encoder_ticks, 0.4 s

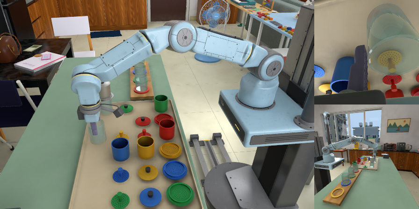R joints -11 64 13 50 -36 80 1, 725 192 894, 0 -1 -100, -2 -100 1, 72. Torso joints 518. Base. Camera 587 881 1428, -9 -84 -54, -99 11 0
1919,2773,2197,2616,1638,2957,2055,72,518,0,0,2048

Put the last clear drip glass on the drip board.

1923,2771,2202,2623,1642,2948,2052,32,518,0,0,2048
